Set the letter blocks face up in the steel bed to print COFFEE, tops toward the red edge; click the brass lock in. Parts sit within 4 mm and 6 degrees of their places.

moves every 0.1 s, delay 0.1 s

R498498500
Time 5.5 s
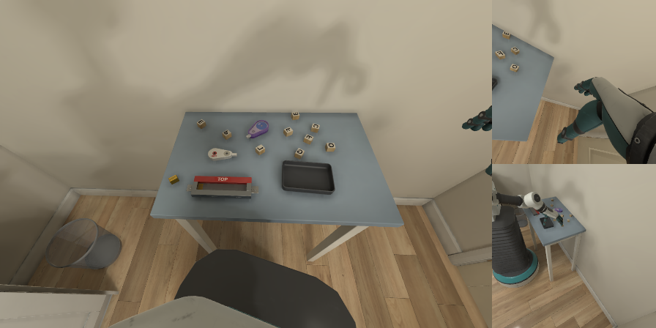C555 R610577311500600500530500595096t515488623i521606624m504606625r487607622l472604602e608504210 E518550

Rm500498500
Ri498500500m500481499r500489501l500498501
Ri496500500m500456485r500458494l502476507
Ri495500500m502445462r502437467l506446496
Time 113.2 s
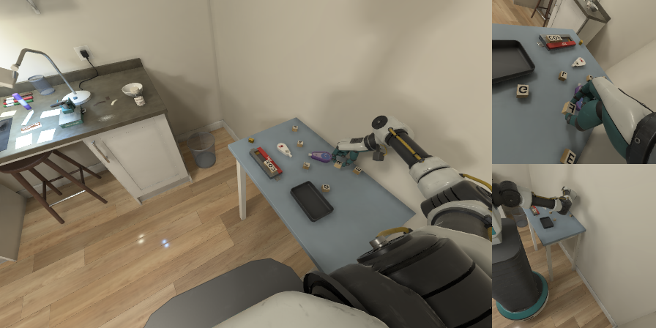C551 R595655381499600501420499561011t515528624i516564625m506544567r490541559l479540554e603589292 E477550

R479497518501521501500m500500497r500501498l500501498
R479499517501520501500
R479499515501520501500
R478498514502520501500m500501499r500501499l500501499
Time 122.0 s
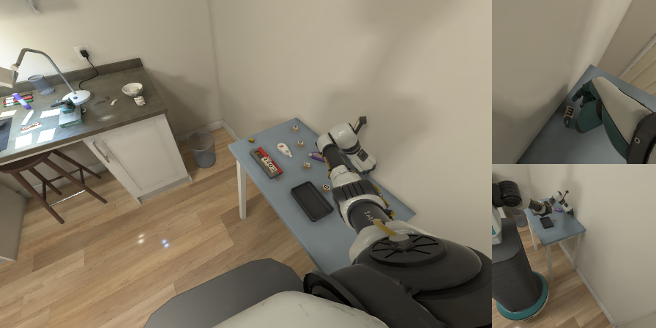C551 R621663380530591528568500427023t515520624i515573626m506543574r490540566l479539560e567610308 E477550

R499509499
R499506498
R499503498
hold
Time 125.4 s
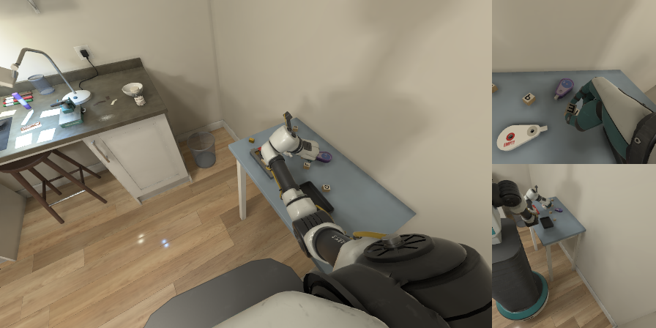C551 R559654391509591540600491498012t515528624i516563625m507545563r490543556l478542551e542627294 E477550

R449498509501481498500
R449498509501481498500
R450499508501481498500
R451500508501481498500
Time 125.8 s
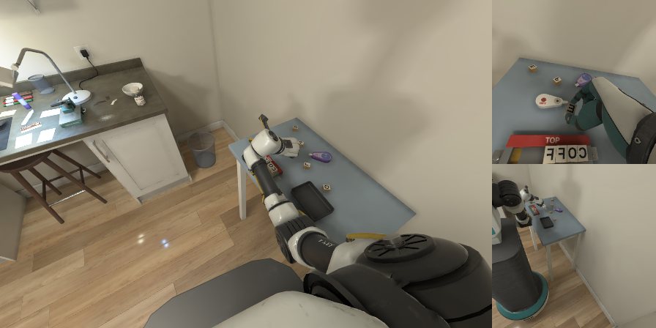C551 R538654395501591542596488524012t515528624i516563625m507545563r490543556l478542551e531628292 E477550

R454502507501482499500
R460506507501485499500
R473511504501490499500
R487513501501495500500
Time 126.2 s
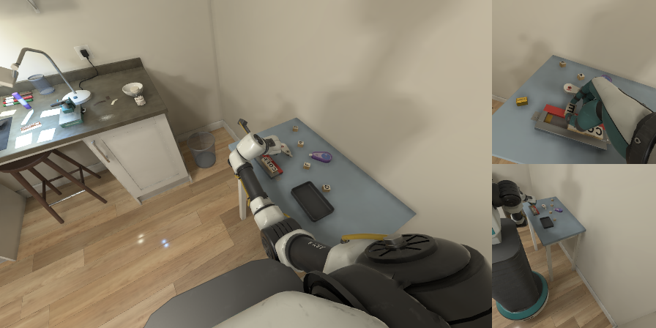C551 R520656399493591542587486546012t515528624i516563625m507545563r490543556l478542551e522628290 E477550

R497511499
hold
R500499499500500500500
hold
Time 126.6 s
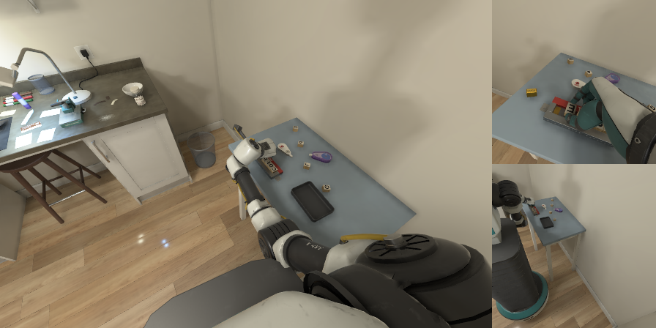C551 R516661399491590542585485550012t515528624i516563625m507545563r490543556l478542551e521628289 E477550

hold
R502502496501500501500
R504505494503501501500
R504507494502501501500
R501504496
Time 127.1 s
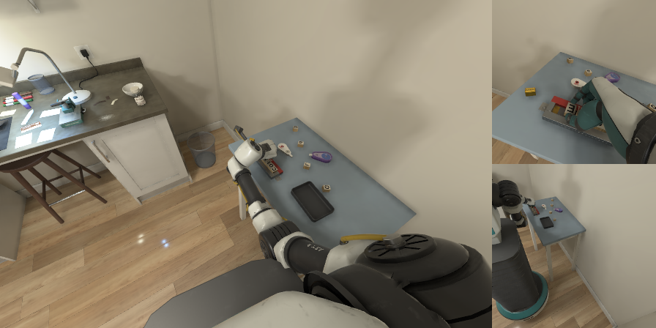C551 R517662398490590543586485550012t515528624i516563625m507545563r490543556l478542551e522629287 E477550

R499501498
R498500498t502514496
R499500498499500502500
R500501499497500505500
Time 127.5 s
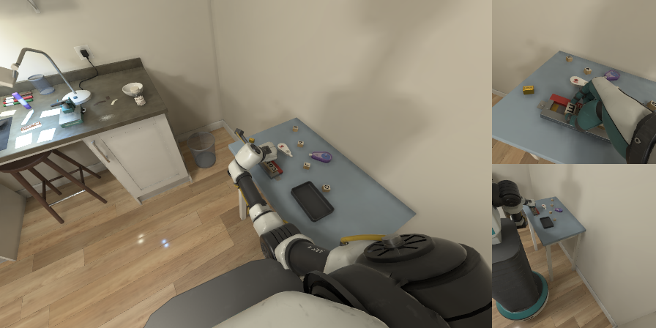C551 R517664398490589544586486549011t515528624i516563625m507545563r490543556l478542551e522629287 E477550

R502502500496500507500
R503502501496500508500
R502501500497500506500
R501500499498500504500
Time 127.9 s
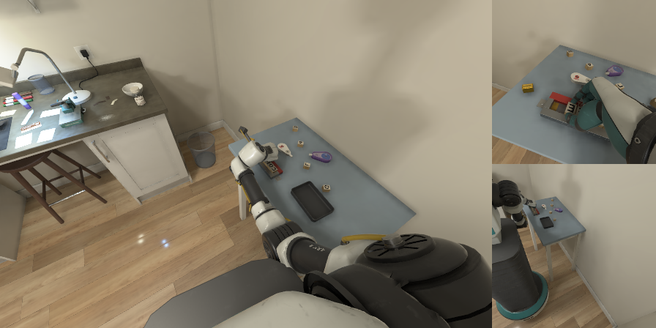C551 R518665398482590539587495550011t515528624i516564625m507545563r490543556l478542551e524629288 E477550

R501500498
R502499497
hold
hold
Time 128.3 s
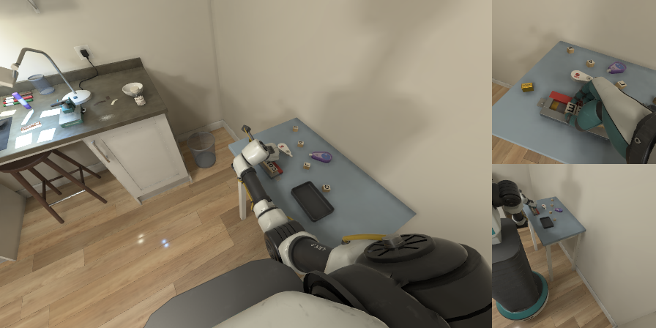C551 R518666397479590538587499550011t516528624i516564625m507545563r490543556l478542551e525629288 E477550

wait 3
Rt501506498i501493498
R500498498t500501500i500500501
Rt500498500i500502500
R500496498t500496500i500504500
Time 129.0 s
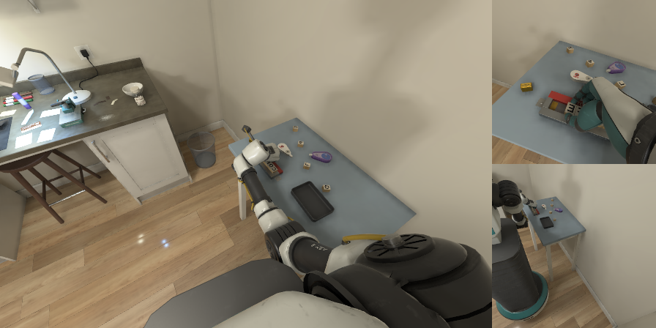C551 R519666397479590538587499550012t516527624i516564626m507545563r490543556l478542551e526629288 E477550

R500490498t500494500i500508499m500499503r500499502l500499501
R500482499m500499507r500498505l501497503
R503475499499501499500t499497500m500498507r500499504l501498505
R507471498499502499500m500500506r500497504l500499503
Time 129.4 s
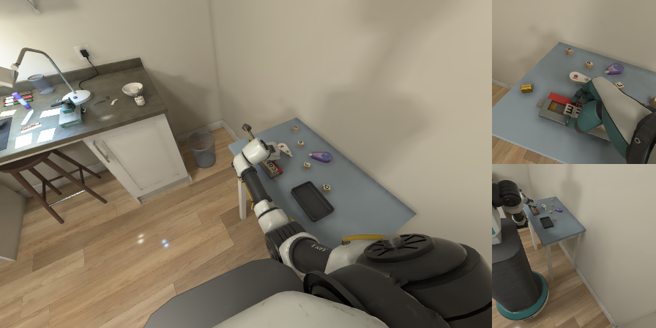C551 R519663397479590537587499550021t516522624i516572625m507544566r490542558l478540552e526629288 E477550

R515477497498504499500m500500505r500498504l500500502
R520487496497505499500l500500502
R519494497497505499500r500500502
R514497498498503499500t500500501r500500502l501500502
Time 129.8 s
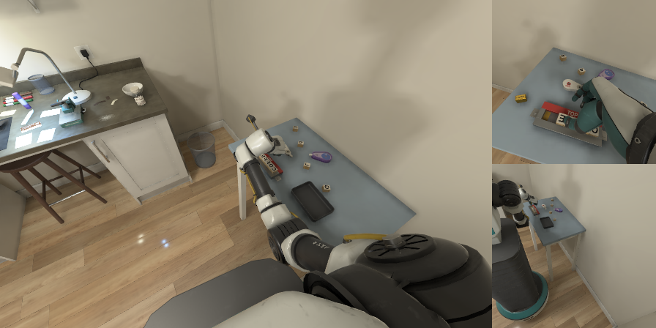C551 R525655396482592536589500545023t515521624i516573625m507543573r490539564l478539556e528628290 E477550

R507499498
Rm499500501r500501501l500500502
Rr500501501l500500502
hold
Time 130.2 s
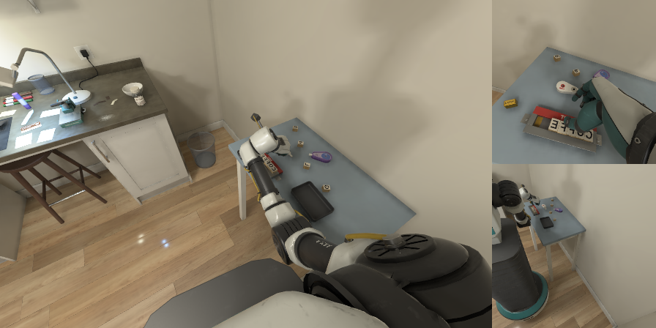C551 R528654396484592535590500543023t515521625i516573625m506543574r490540566l479539559e530628291 E477550

hold
B501500500
B506501500
B512502500
B519503499
